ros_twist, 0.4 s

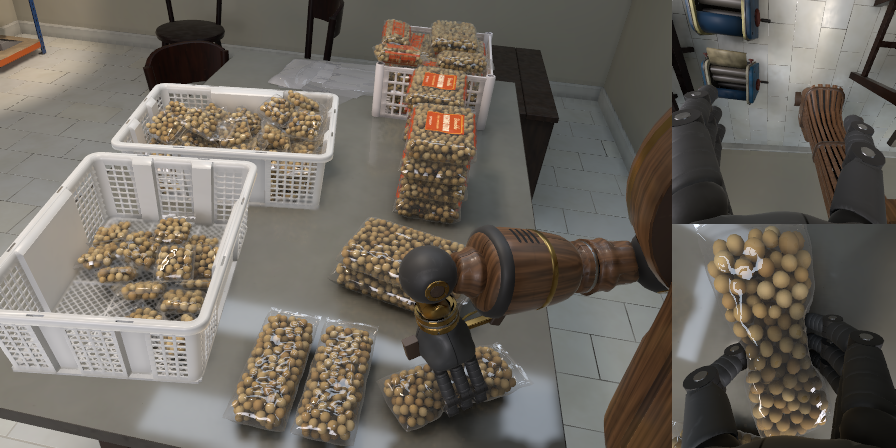R 248 -380 26, -30 -7 -95, -47 88 8, 49, tips 0 -39 145, 23 28 147, 0 29 147, -23 30 147. L 435 370 347, 0 0 -100, 0 -100 0, 126, tips 0 76 145, 23 -74 147, 0 -74 147, -23 -74 147. Camera 341 222 728, 14 -80 -58, -98 -20 4

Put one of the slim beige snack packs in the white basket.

right_twist: {linear: {x: 0.000, y: 0.001, z: 0.027}, angular: {x: 0.00, y: 0.00, z: 0.00}}
right_gripper: {position: 0.034}
right_thumb: {thumb_x: 0.000, thumb_y: 0.008, thumb_z: -0.002}
right_index: {index_x: 0.000, index_y: 0.000, index_z: 0.000}
right_middle: {middle_x: 0.000, middle_y: -0.004, middle_z: -0.002}
right_ring: {ring_x: 0.000, ring_y: 0.000, ring_z: 0.000}
left_twist: {linear: {x: 0.000, y: 0.000, z: 0.000}, angular: {x: 0.00, y: 0.00, z: 0.00}}
left_gripper: {position: 0.126}
left_thumb: {thumb_x: 0.000, thumb_y: 0.000, thumb_z: 0.000}
left_index: {index_x: 0.000, index_y: 0.000, index_z: 0.000}
left_middle: {middle_x: 0.000, middle_y: 0.000, middle_z: 0.000}
left_ring: {ring_x: 0.000, ring_y: 0.000, ring_z: 0.000}
